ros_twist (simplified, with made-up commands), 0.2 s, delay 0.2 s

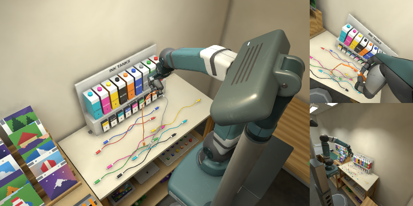R 427 -64 386, -25 8 -96, 94 -24 -26, 1, tips 17 34 106, 19 55 108, 6 45 63. Base. Camera -111 531 1197, 46 -50 -74, -73 -68 1

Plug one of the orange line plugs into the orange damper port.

twist: {linear: {x: -0.046, y: 0.016, z: -0.035}, angular: {x: 0.04, y: 0.18, z: -0.01}}
gripper: {position: 0.000}
thumb: {thumb_x: -0.004, thumb_y: -0.036, thumb_z: 0.021}
index: {index_x: -0.006, index_y: 0.030, index_z: 0.025}
middle: {middle_x: 0.000, middle_y: 0.000, middle_z: 0.001}
cmd_vel: {linear: {x: 0.000, y: 0.000}, angular: {z: 0.00}}
